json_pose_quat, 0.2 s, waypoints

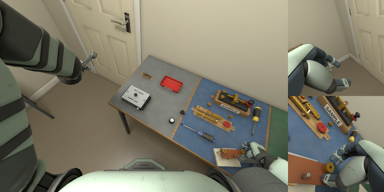R 218 -477 87, 0 0 -100, 85 -53 0, 28, tips 13 19 105, 20 60 105, 5 59 105, -8 34 55. L 540 261 330, 53 -19 -83, -56 -81 -18, 18, tips 13 -18 105, 13 -61 106, 6 -37 62, -9 -34 55. Base. Head 0 58. Camera 121 -2 745, 53 0 -85, 0 -100 0
{"right": {"position": [0.218, -0.477, 0.087], "rotation": [0.001, -0.874, -0.486, -0.001], "gripper": 0.028, "thumb": [0.013, 0.019, 0.105], "index": [0.020, 0.060, 0.105], "middle": [0.005, 0.059, 0.105], "ring": [-0.008, 0.034, 0.055]}, "left": {"position": [0.540, 0.261, 0.330], "rotation": [0.003, 0.904, -0.311, 0.292], "gripper": 0.018, "thumb": [0.013, -0.018, 0.105], "index": [0.013, -0.061, 0.106], "middle": [0.006, -0.037, 0.062], "ring": [-0.009, -0.034, 0.055]}, "base": [0.000, 0.000, 0.000], "head": [0.001, 1.013]}

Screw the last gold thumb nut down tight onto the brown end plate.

{"right": {"position": [0.219, -0.476, 0.087], "rotation": [-0.004, -0.745, -0.667, -0.002]}, "left": {"position": [0.540, 0.262, 0.330], "index": [0.012, -0.061, 0.105]}, "head": [-0.002, 1.011]}
